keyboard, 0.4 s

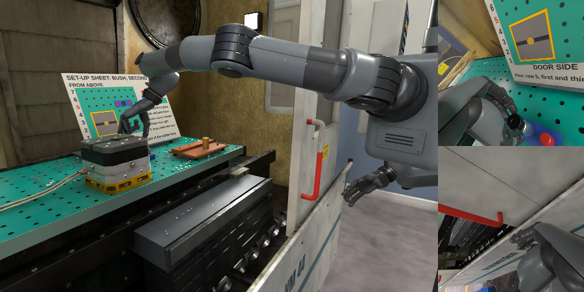R 497 376 826, -57 8 -82, -66 56 50, 96, tips 17 -13 122, 29 106 123, 6 107 125, -18 107 121. L -274 184 826, 1 100 1, 96 -1 28, 26, tips 17 -25 124, 25 -68 124, 6 -66 125, -14 -42 56. Base. Camera 1216, 0 25 97, 100 1 0

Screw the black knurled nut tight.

L> f1 q29 x1
